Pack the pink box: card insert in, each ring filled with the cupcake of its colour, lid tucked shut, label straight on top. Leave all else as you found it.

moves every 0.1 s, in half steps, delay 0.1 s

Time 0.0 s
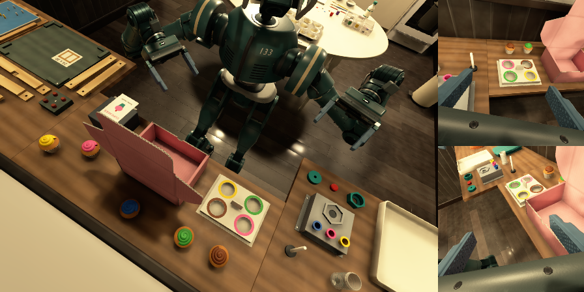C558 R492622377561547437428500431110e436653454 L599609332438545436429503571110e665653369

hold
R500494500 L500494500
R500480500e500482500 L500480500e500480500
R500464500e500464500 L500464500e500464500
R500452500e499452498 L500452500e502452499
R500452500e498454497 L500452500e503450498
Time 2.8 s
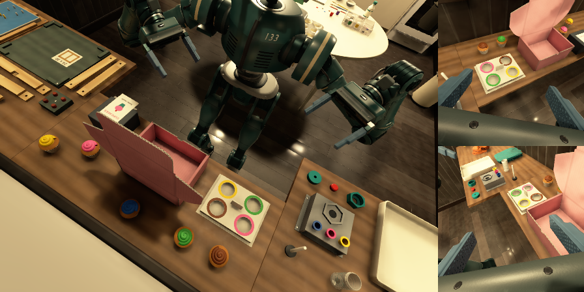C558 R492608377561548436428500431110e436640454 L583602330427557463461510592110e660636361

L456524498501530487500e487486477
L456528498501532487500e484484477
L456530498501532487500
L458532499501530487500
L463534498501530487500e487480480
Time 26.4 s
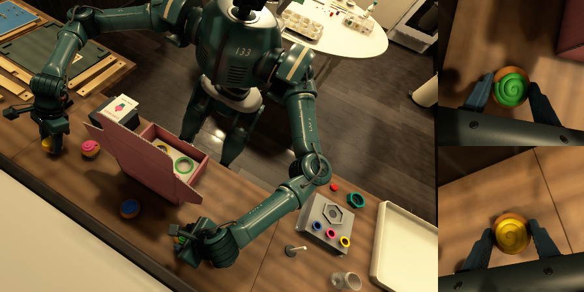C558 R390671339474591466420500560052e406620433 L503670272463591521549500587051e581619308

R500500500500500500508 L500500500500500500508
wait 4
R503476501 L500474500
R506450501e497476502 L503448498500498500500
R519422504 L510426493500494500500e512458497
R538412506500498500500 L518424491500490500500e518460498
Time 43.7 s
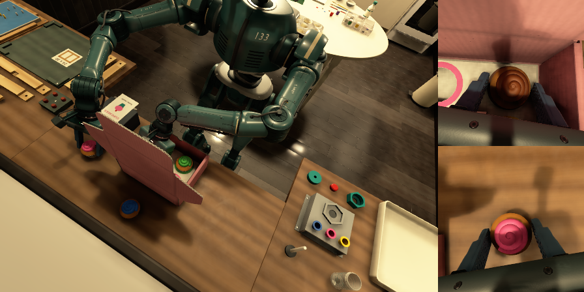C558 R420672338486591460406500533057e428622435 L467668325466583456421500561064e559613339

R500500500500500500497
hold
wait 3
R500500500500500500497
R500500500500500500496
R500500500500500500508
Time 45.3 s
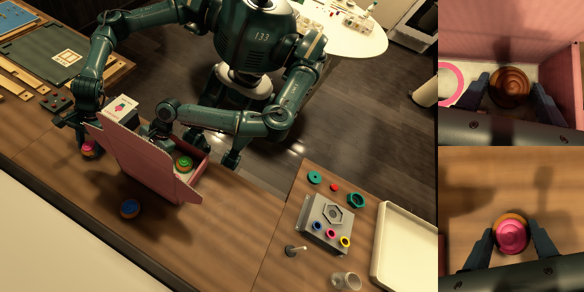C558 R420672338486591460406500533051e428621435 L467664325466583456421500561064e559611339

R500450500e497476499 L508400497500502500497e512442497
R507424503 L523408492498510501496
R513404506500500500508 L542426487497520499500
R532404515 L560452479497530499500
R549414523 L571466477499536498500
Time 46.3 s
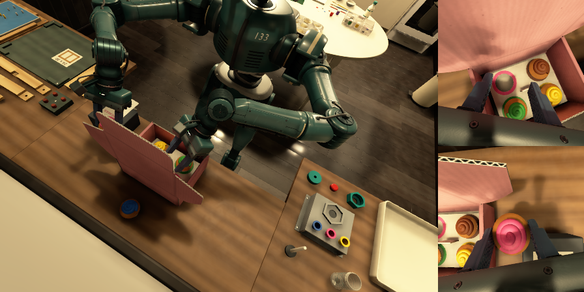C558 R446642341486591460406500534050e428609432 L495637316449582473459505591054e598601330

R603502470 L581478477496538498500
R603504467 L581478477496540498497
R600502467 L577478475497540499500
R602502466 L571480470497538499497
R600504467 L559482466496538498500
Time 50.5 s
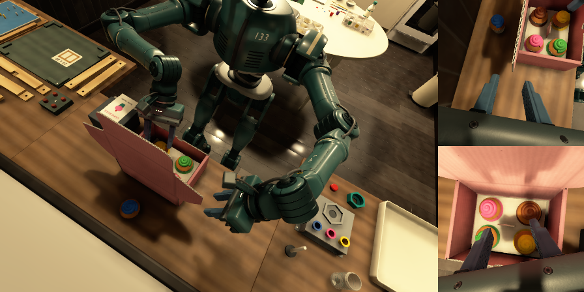C558 R476640337493589455401500515052e434608422 L518626285447583516548514587036e595601330

R446474599498476501497e440496608
R446474599497476502500e448492614
R445474594497474502497
R437476590498472501500
R432478574497468502497
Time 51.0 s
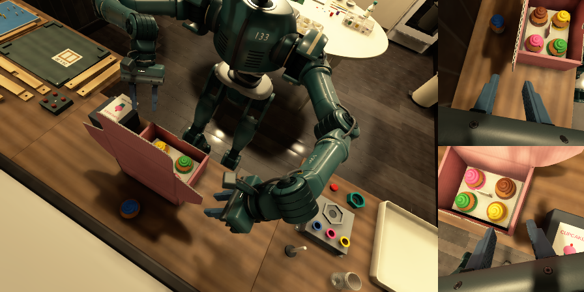C558 R462633362502588452400498493046e422608452 L518626285447583516548514587036e595601330

R441486544497464502500
R452492515497462502497
R462498494495462503500
R465502483495460503497
R466504474495460503500
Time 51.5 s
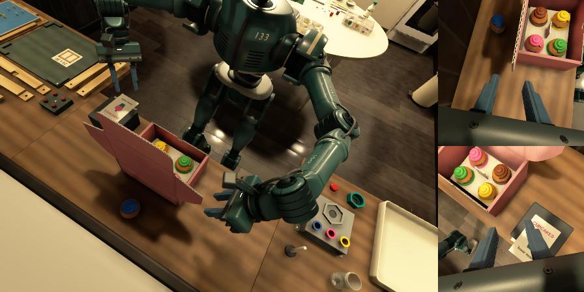C558 R450630370514586451407495465040e421609463 L518626284447583516548514587036e595601330

R466504467494460502497
R466506463494460502500
R465506458495460503500
R468504456495462503500
R470502455493462504500
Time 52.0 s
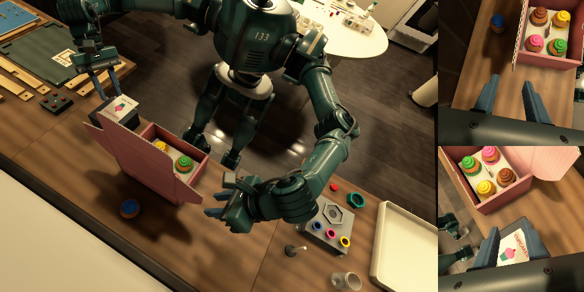C558 R441631361530584455425492434034e421612456 L518626285447583516548514587036e595601330

R470500455493462504500
R470496451495464503500
R467490433496476501500
R465484418497488502500
R470482422
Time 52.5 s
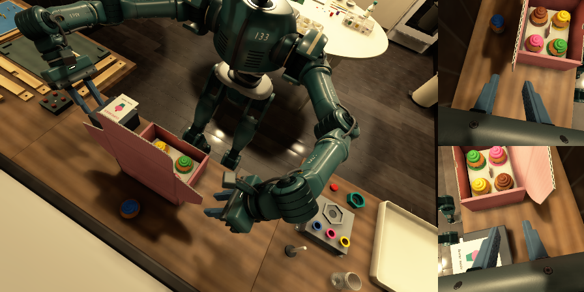C558 R432630346542583463450487414034e428609432 L518626285447583516548514587036e595601330

R479484440
R487490466500500500500
hold
hold
hold
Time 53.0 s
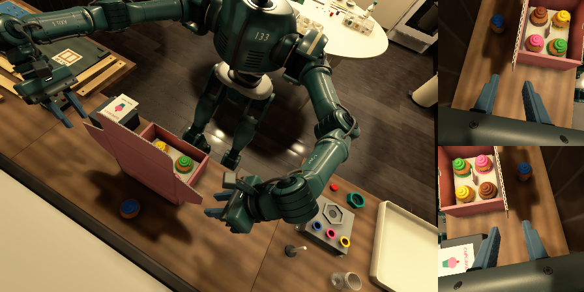C558 R428627335542583463452487414034e435603421 L518626284447583516548514587036e595601330

R507506496504502502494 L494504502500500493494
R516512492511502502500 L489508505500500486500
R524520486518500502495 L479512509499500481500
R526524485521500503500 L476516511501498476495
R524520486517500503495 L474518512500498471500
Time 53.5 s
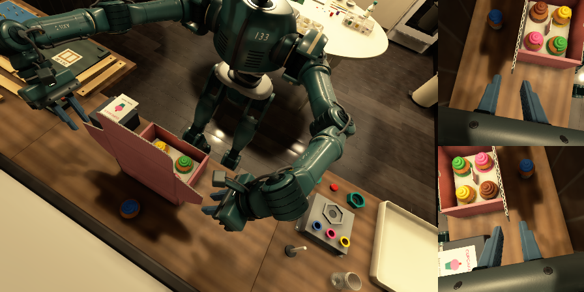C558 R430630334541586469451492413024e438602417 L516628286454587516549510587030e590599330

R516514492514500503500 L476516511498500472495
R508506497508502502495 L482512509498500479500
L487506506498500487495
L495502503500498493500
hold
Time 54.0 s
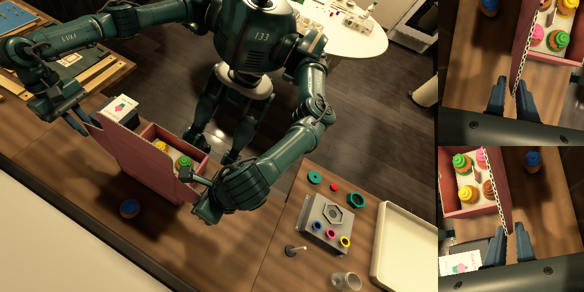C558 R434633332539589478450501413014e445600410 L510631288473595515549500587015e574596334

hold
R502500499500498500495 L502502499500500500495
R500500500
R500500500500500500497 L500500500500500500497
hold
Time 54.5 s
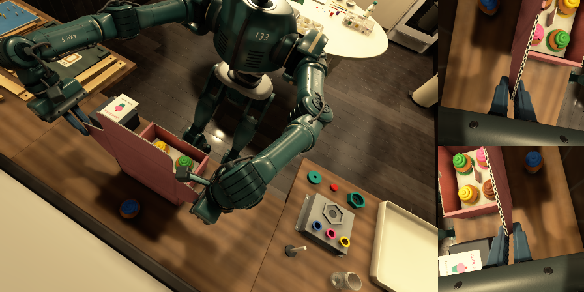C558 R434633332540589478451501413004e445600410 L510631288473595515549500587006e574596334

R500500500500500500497 L500500500500500500497
L500500500
hold
R500500500498500501504 L500500500500500500504
R500500500498502501500
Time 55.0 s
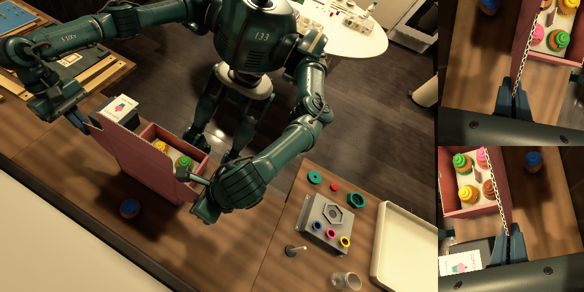C558 R434633332540589478451501413002e445600410 L510631288473595515549500587002e574596334

R502500503500510500500 L502500506500492500500
R506500508500518500500 L503500512500482500500
R512500514500528500500 L505502518500470500500
R515500519500536500500 L504502521500464500500
R519498518499540498500 L504502524503462501500e552496494
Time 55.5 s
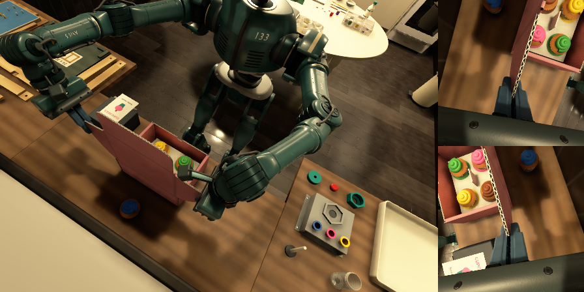C558 R436633334535589472438500422002e435605420 L511631291471595510534501594003e585597331

R521498517499540498500 L504502524503460501500
R522498514499538498500 L502502525502460499500
R521498513501540497500 L499500524500460500500
R522498512501540497500 L497500524500460500500
R524498511500540500500e487494528 L495500525502460499500
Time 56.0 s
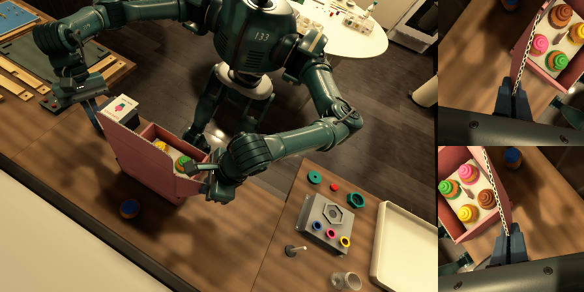C558 R440633338523589461414500449002e428608432 L512631297469595499499500600003e595595331

R526498509500540500500e490490521 L495502525500460500500
R526498507500540500500 L494502523500460500500
R525500505500540500500 L493502522500460500500
R528502506497538499500 L491502523498462501500
R527502504497538499500 L489502524498460501500
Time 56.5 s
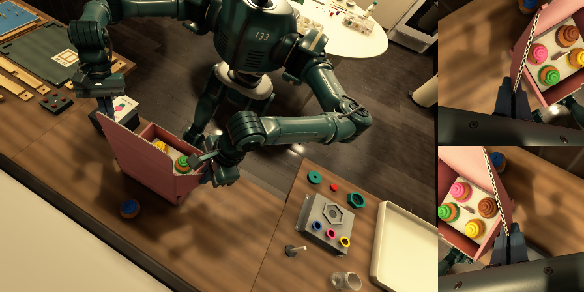C558 R447633341507589455401499483002e427606436 L511631303471595488463500593003e597593331

R527500501497540499500 L489504524497460502500
R527500501496540501500 L488504522497460502500
R527502501496540501500 L487504521495460503500
R529504500494538502500 L487506521495462503500
R526506499491538501500 L487506521493462504500
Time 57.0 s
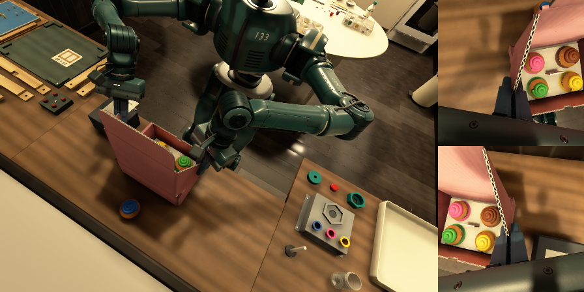C558 R454634341489587452402498520002e428604433 L508632309475594475432501574003e595590332

R526506499489538502500 L487508521493462507500
R526508499487536502500 L489510519489462509500
R526512502482534502500 L490514521486466512500
R523518506477530506500 L493518522481470515500
R521524510471522510500 L498526523473478518500
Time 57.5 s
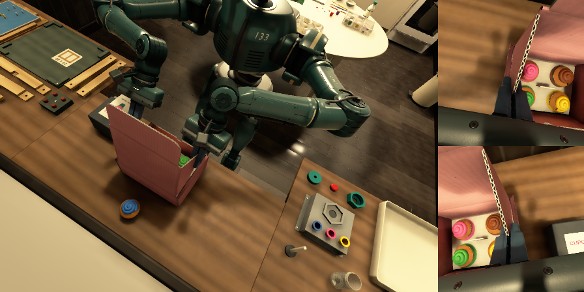C558 R460636341470580448413500550002e431606428 L505634315477588459412500548003e592589332

R517530515468512514500 L504530521469488518500
R511532517468504517500 L511534519466496518500
R507534517467498519500e491528518 L511536517468502517500e512514497
R503536515468496521500 L512538514467504515500
R508534512470496520500e497520507 L509536511468504514500
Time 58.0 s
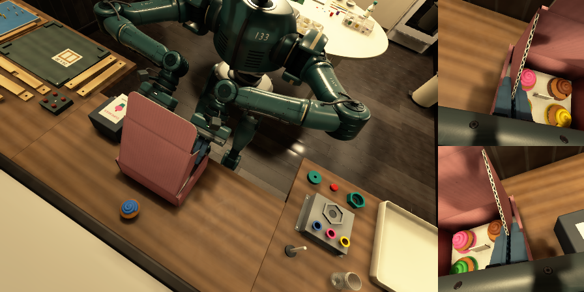C558 R464644345456555429416503554002e429614431 L507642320466567434410497544003e595593331

R519528504477494513500e508456480 L507530507475504509500
R514522503485494510500e523380463 L505522504483502507500
R496512505493498507500e530374466 L502512503491502504500
Re517432489 L501506502
R492500503500500500500
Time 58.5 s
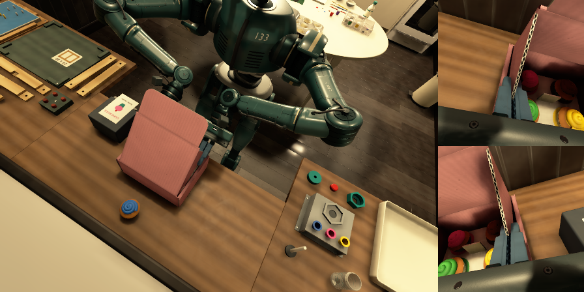C558 R465650347453537420414502551002e433595426 L508648321459551425411497546003e594597330

hold
hold
hold
L498500501502500499510
hold
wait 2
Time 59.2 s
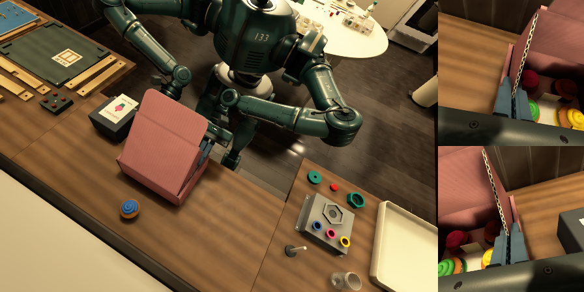C558 R465650347453538420414502551002e433595426 L508648321459552425411498546003e594597330

L500502500
hold
hold
hold
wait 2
L503498505502500499500
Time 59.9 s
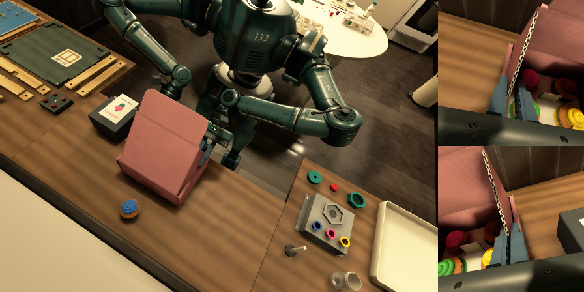C558 R465650347453538420414502551002e433595426 L508648321459552425412498547013e595597330

L509498518505502497500
L517496532509502492500
L522494540512502489500
L523494542514502488500e508478502
L520496537513502491500e508478502
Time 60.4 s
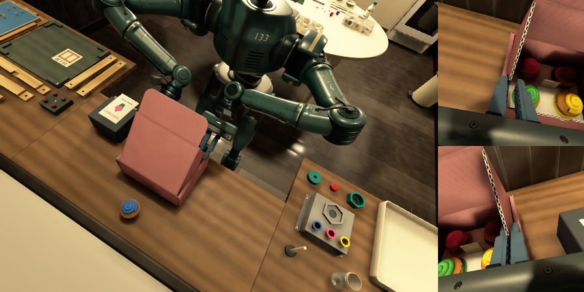C558 R465650347453538420414502551002e433595426 L513647329462561430412500548013e596595331

R500500500501498502500e503490498 L518492524509506492500e517482503
R497500502501496504500e508474497 L521480506504514488500
R495502503502492506500e512460499 L526466488499520484500
R495502503503492508500e515454497 L528454484498526479500
R495502503503494505500e515462497 L524450486499530477500
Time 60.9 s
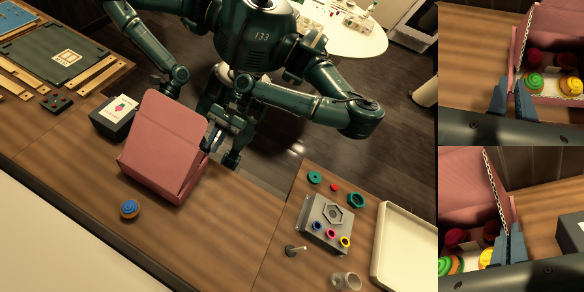C558 R464650348456537418412498547002e435588426 L519640330461568437420509560013e606588333

L518446488498532475500
L508444494496532476504
R498502501 L500442500496530476500
L493440504498530475515
L487438509498530475500
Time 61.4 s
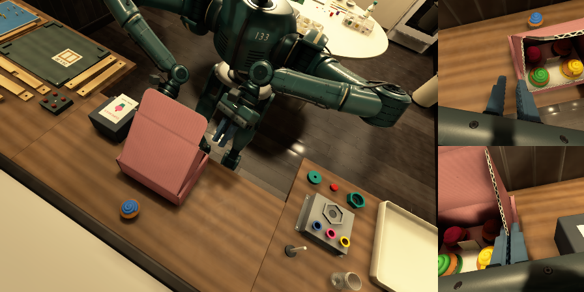C558 R463650348456537418411497546002e436585426 L521625330460575447444526578025e614580337

L482438512498532475514
L479438512498532475500
L477436513498532475515
L478436514496530476500
L478442510496530476514e467466515
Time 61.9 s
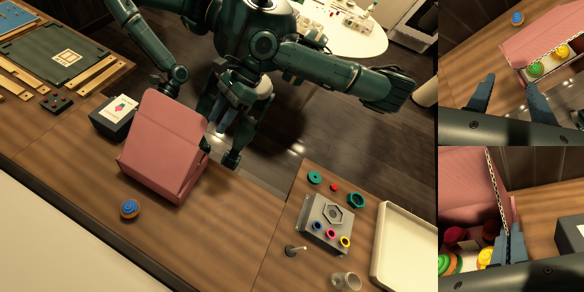C558 R463650348456537418411497546002e436585426 L516609333464582456475537589051e608571340

L474448505499530477500e463470513
L467458501499530477514
L461470495496532476500
L453482491496532476506
L446494483498532475500
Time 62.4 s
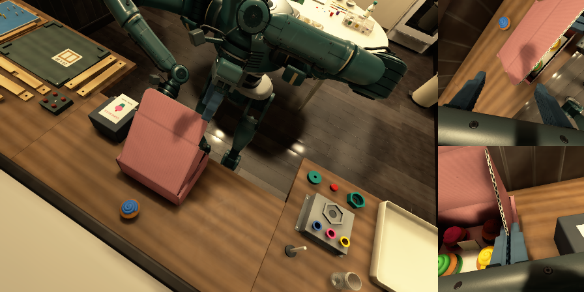C558 R463650348456537418411497546002e436585426 L507599333471588463509542591076e595566342

L441502477499530477500
L439506473496530476500
L443512476496530479500
L448520479497528481500
L466532489498520487500
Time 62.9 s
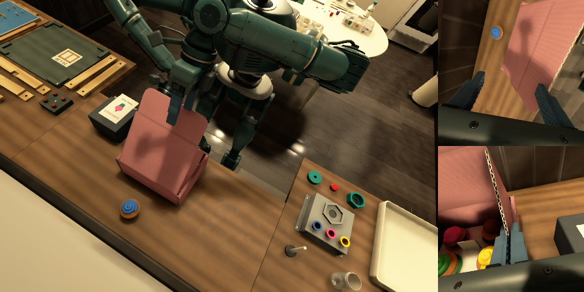C558 R463650348456537418411497546002e436585426 L493600328480592467538539584076e579567344

L490544507500508493500
L508550519501502497500
L514554524503500498500
L512558521505500497500
L508564512505500497500
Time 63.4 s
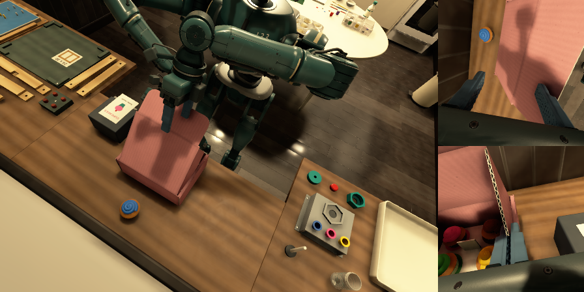C558 R463650348456537418411497546002e436585426 L492613332483594470546535582076e575572342

L501568502505500497500
L498568494505498497500e498524489
L496562491506500498500
L494550487508500497500
L494540484507500496495
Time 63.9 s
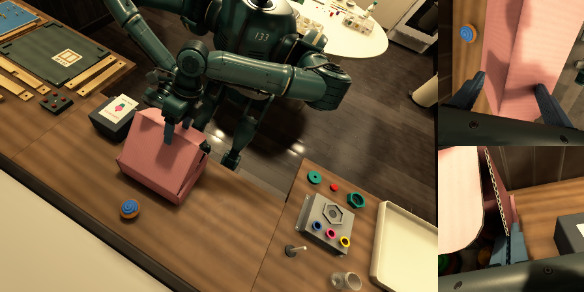C558 R463650348456538418411497546002e436585426 L492628331486596476547528584076e574578339

L493532486
L494522487497500502495
L494514487488500508495
L495508489487500506495
L498504494492500503495
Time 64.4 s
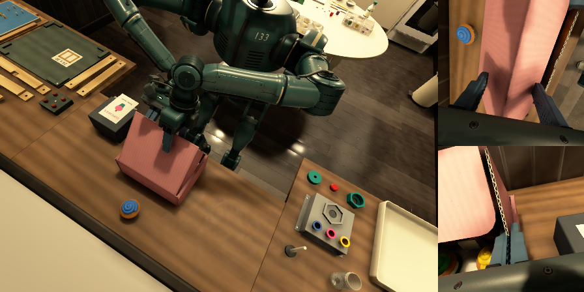C558 R463650348456538419411497546002e436585426 L491633328485595473547531583064e574581339

L498500497497500502495
L499500496498498501494
hold
L499500498498500501495
hold
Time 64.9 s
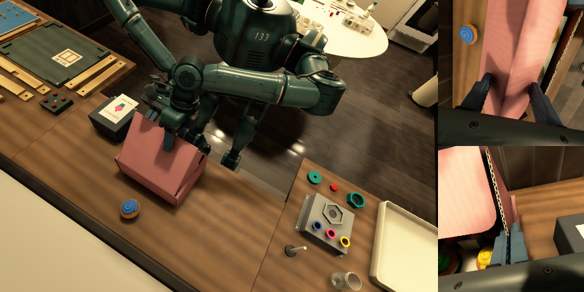C558 R463650348456538419412497547002e436585425 L490633328484594471546533582053e574580339

R500500500500498500500 L500500500500500500495
hold
R500500500 L500500500500500500495
hold
L500502500500500500496
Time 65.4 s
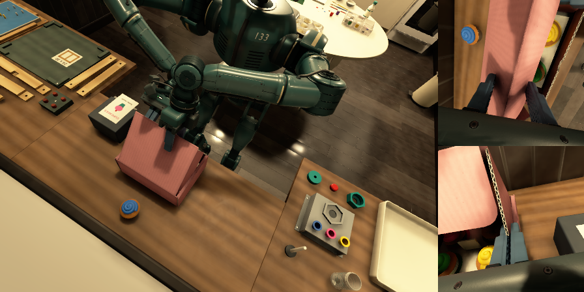C558 R463650348456538418411497546002e436585426 L490632328484594471546533582046e574580339

hold
L501502502
hold
hold
R500500500500500500511
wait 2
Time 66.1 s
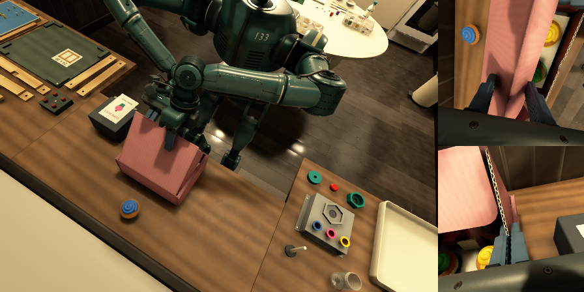C558 R463650348456538418411497546013e436585426 L490632328484594471546534582044e574580339

hold
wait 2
R502500503502500499500
R505498511507500496500
R509496518513502491500
R515494526520502487500
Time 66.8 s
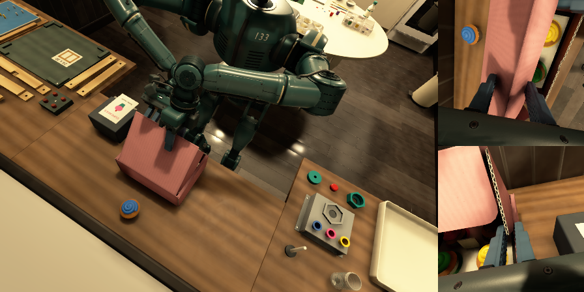C558 R464650349457541420411497546013e436584427 L490633328484594471546533582044e574580339

R518494531523502484500e502468521
R518492534525504483500e503464522
R516494531522504486500e503470519
R514496524517502489500
R494494523514500493500
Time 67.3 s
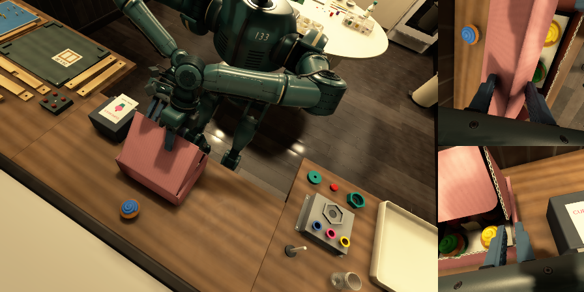C558 R468648356461560430412500548013e436577432 L490633328484594471546533582044e574580339

R463490527513500494500
R442488532511496498500e459516583 L502506503497500502500
R438490534513490506500e460526584 L506516508489500505500
R446490531516482513500e467530577 L509526513481498511500
R461492524515476519500e478524560 L511534517471498514500
